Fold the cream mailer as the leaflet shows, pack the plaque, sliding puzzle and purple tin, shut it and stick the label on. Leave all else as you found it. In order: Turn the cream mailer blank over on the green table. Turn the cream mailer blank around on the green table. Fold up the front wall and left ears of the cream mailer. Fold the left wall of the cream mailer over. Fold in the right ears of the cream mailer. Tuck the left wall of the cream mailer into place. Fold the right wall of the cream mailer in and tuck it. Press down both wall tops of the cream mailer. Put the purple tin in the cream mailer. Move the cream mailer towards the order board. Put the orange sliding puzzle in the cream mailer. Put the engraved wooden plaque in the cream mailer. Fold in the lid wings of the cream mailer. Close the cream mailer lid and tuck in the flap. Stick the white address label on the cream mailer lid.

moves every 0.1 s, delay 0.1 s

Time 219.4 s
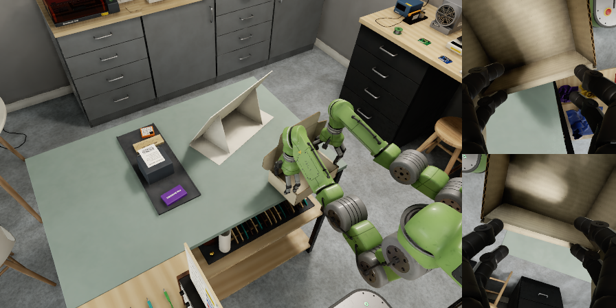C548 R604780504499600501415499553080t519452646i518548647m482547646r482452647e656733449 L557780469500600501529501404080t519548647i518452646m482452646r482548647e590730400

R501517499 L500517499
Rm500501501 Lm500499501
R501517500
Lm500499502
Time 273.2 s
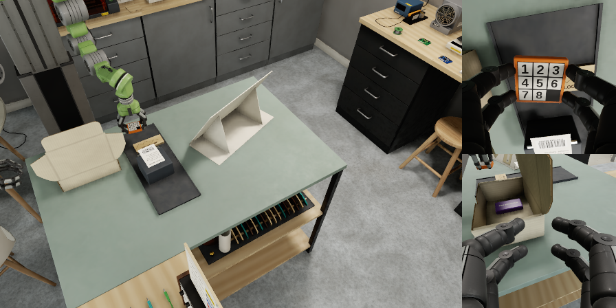C548 R297768466592534519520500402030t519477647i518523647m482523647r482477646e240724528 L391774539501600500593500537055t519537646i518466646m482466646r482536646e348731601

L454489459500496501500
L449497460e486495477
L447501461499498500500
L447502461499497500500
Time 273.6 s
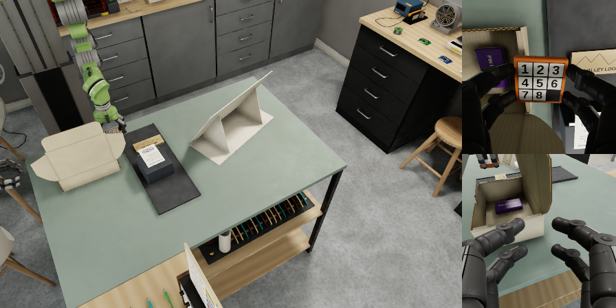C548 R297768466592534519520500402030t519477647i518523647m482523647r482477646e240724528 L372769522500600501591499542055t519537646i518466646m482466646r482536646e343724591

L447501461
L448503462499498501500
L451506464499498501500
L456513468499498501500
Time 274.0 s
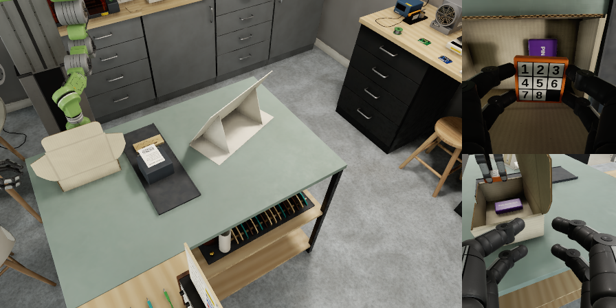C548 R297768466592534519520500402030t519477647i518523647m482523647r482477646e240725528 L349770505501600501589499545055t519537646i518466646m482466646r482536646e335721580

L469529478
L484544489499499500500
L495548497
L500541501
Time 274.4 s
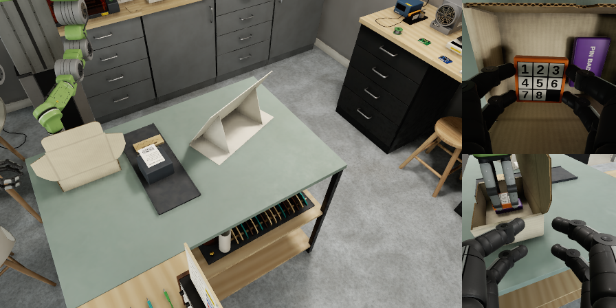C548 R297768466592534519520500402030t519477647i518523647m482523647r482477646e240725528 L335781495500600501588499547055t519537646i518466646m482466646r482536646e330723572

L502529502
L502518502
L501512502
L501511502499500500500t500489498i500515497m500515497r500483497
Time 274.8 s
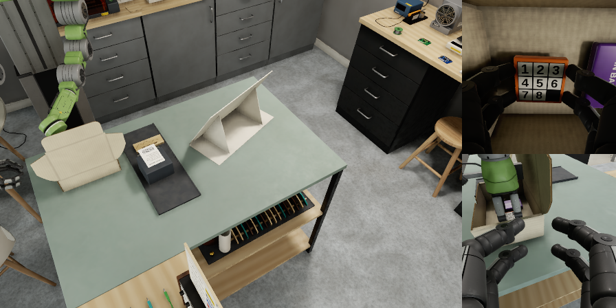C548 R297768466592534519520500402030t519477647i518523647m482523647r482477646e240725528 L335794495500600501588500547055t519537646i518466646m482466646r482536646e330728572

L501507502t500496499i500505499m500505499r500494499
Lt500501500i500499500m500499500r500501500
Lt500501500i500499500m500499500r500501500
Lt500502500i500499500m500499500r500502500
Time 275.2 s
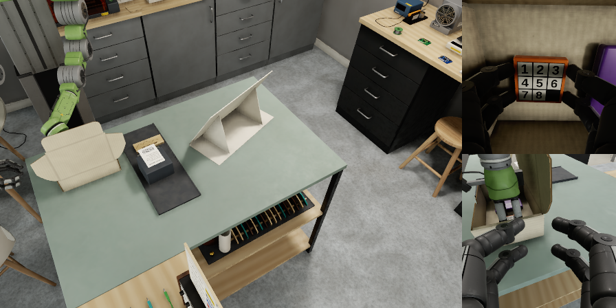C548 R297768466592534519520500402030t519477647i518523647m482523647r482477646e240725528 L335797495500600500588500547057t519538646i518465646m482464646r482537646e330730572

Lt500502500i500498500m500498500r500502500
Lt500505500i500494500m500494500r500505500
Li500494500
Lt500502500r500503500
hold
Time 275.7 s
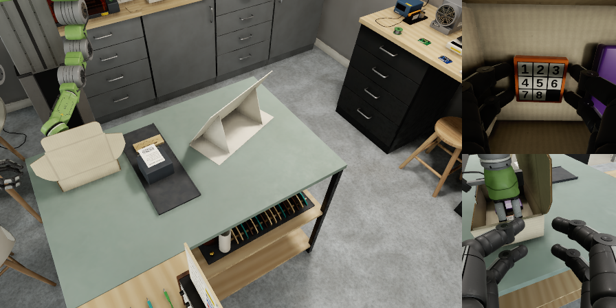C548 R297768466592534519520500402030t519477647i518523647m482523647r482477646e240725528 L335797495500600500588500548067t519543646i518460646m482460646r482542646e330730572

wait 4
L501499502
hold
hold
hold
